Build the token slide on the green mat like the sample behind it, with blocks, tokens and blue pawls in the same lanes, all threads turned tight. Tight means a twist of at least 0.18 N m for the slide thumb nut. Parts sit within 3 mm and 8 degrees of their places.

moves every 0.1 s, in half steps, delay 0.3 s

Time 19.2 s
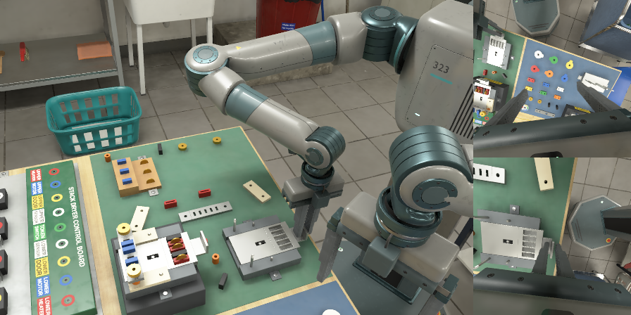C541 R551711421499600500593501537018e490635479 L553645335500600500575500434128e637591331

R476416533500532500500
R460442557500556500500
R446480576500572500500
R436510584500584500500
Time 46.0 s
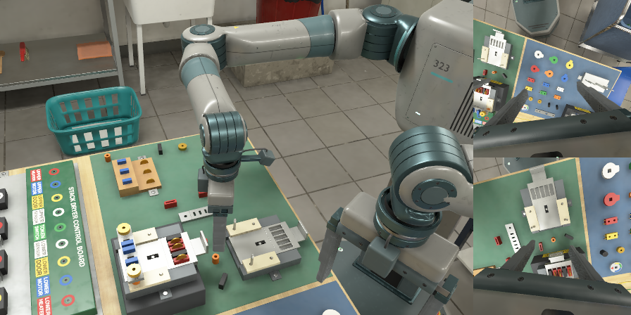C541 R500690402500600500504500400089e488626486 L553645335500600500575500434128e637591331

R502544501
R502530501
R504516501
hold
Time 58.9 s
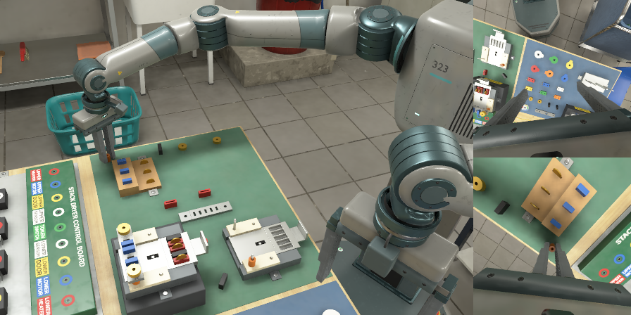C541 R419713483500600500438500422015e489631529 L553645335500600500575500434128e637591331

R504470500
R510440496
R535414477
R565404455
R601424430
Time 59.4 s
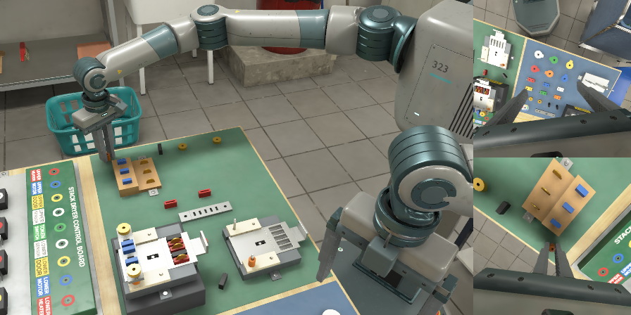C541 R419711483500600500438500422015e489631529 L553645335500600500575500434128e637591331

R625452414
R637476404e500490504
R643486400
R643488400
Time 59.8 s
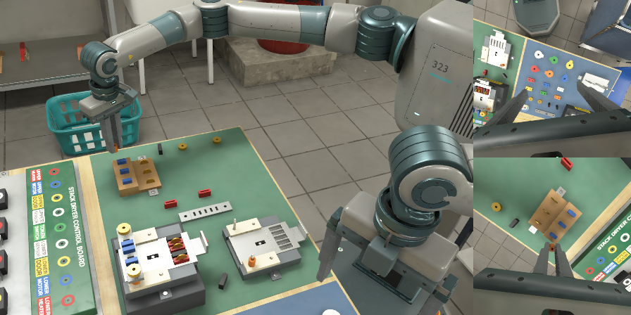C541 R429698475499600500438500422015e490626535 L553645335500600500575500434128e638591331

R646488399
R646486399
R646488399
R644488398
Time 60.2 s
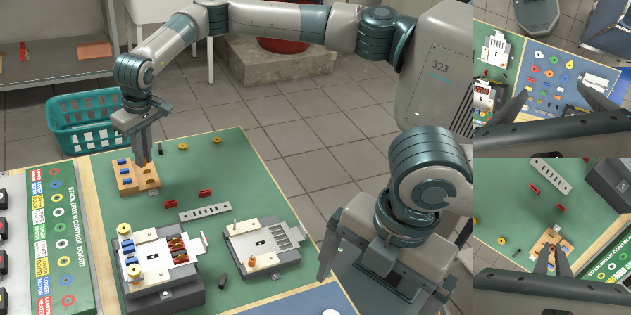C541 R452695459499600500438500422015e491624536 L553645335500600500575500434128e637591331

R643488400e483506418
R643488400e484504405
R640488403e486504400
R630492410e490508395
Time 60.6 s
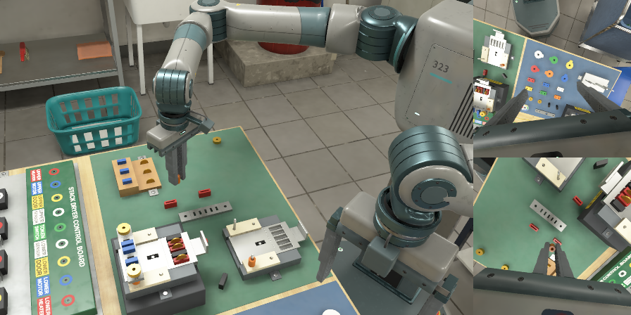C541 R475693442499600500438500422015e489626528 L553645335500600500575500434128e637591331

R618496420
R594504436
R570510453
R543514472
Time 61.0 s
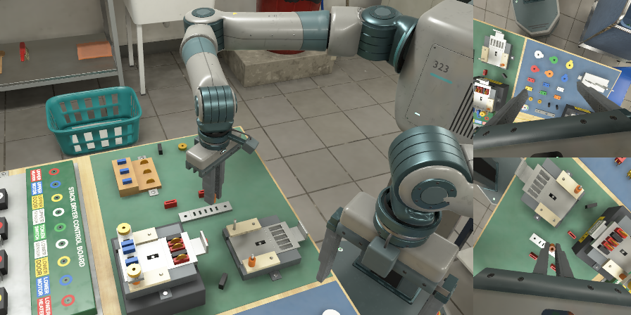C541 R498692427500600500438500422015e486626513 L553645335500600500575500434128e637591331

R526512484
R511508494
R505504498
hold
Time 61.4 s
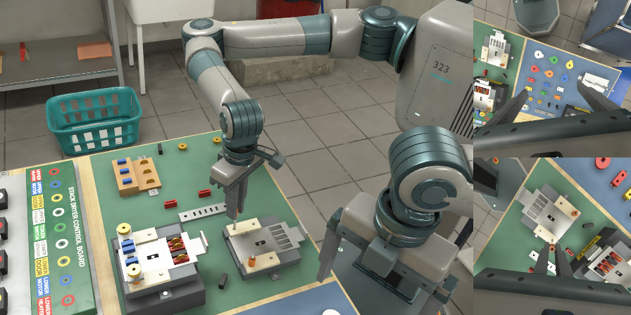C541 R509694419500600500438500422015e486628501 L553645335500600500575500433128e637591331

hold
hold
hold
R501502503
R501506503
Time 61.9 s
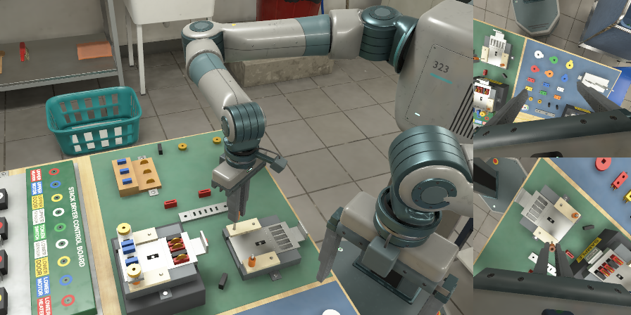C541 R510695418500600500438500422015e486629500 L553645335500600500575500434128e637591331

R501510503
R501512503
R502512501
R502512501
R504512501
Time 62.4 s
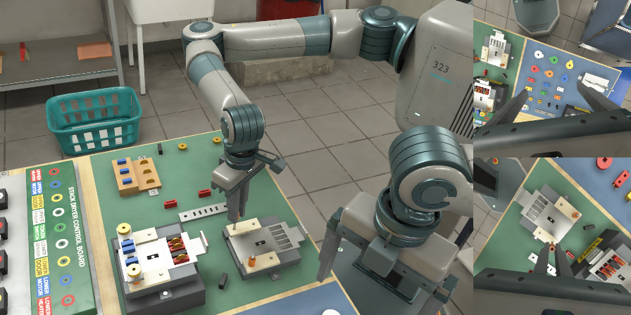C541 R509696418500600500438500422015e486630500 L553645335500600500575500434128e637591331

R504512501
R504512501
R503512499
R503512499
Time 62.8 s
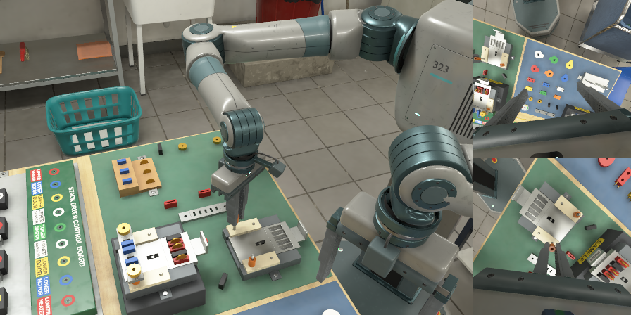C541 R509699419500600500438500422015e487631500 L553645335500600500575500434128e637591331

R503512499
R504512500
R504512500
R504512500
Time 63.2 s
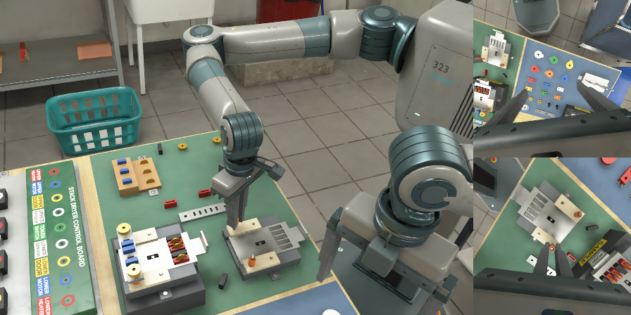C541 R509701419500600500438501422015e487632501 L553645335500600500575500434128e637591331

R504512500
R504512500
R504512500
hold
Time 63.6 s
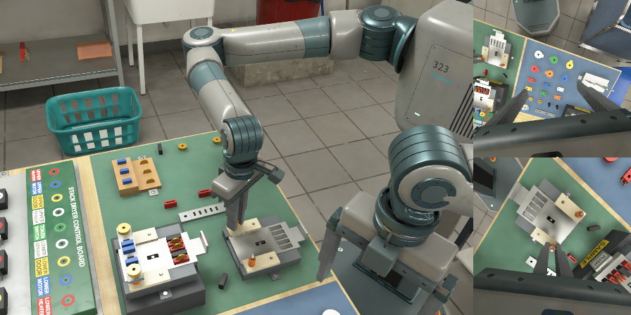C541 R509703419500600500438500422015e487633500 L553645335500600500575500434128e637591331

hold
hold
R502498501
hold
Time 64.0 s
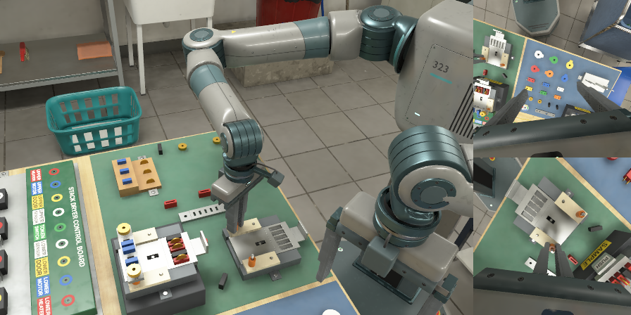C541 R509705419500600500438500422015e487634500 L553645335500600500575500434128e637591331

hold
hold
R503498499500500500529
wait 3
R504496501
R504478501
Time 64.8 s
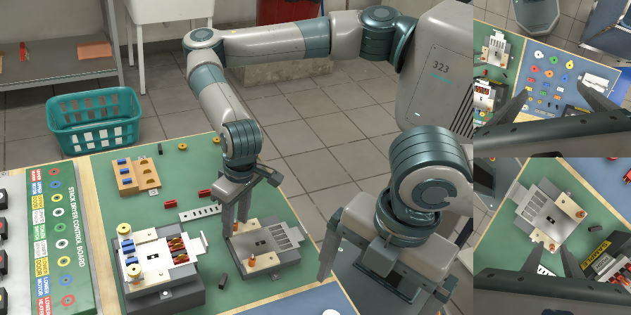C541 R509705418501600500438500422044e487634501 L553645335500600500575500434128e637591331

R501456503499496502500
R489450513499478502500
R476460529500454500500
R461486545500434500500
R453506553500422500500
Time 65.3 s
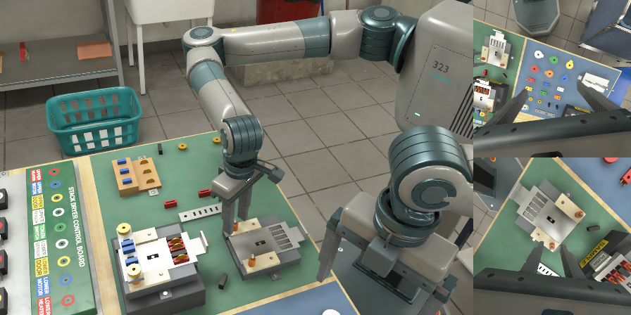C541 R509702419500600500439500421044e487633501 L553645335500600500575500434128e637591331

R450522555500416500500
R448526555500414500500
R451528552502416501500
R456528547501422503500
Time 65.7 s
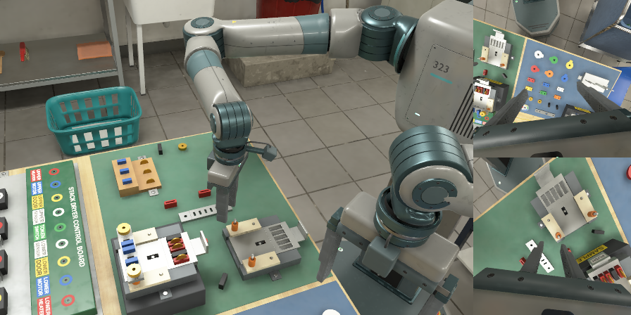C541 R504699424500600500466500406044e487630508 L553645335500600500575500434128e637591331

R465528540501436503500
R472528532499452502500
R483522521500468500500
R491516512500482500500
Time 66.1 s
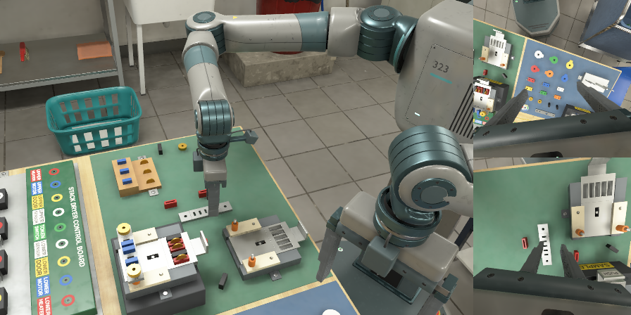C541 R494705434500600500518500402044e487631518 L553645335500600500575500434128e637591331

R499508504
hold
hold
hold
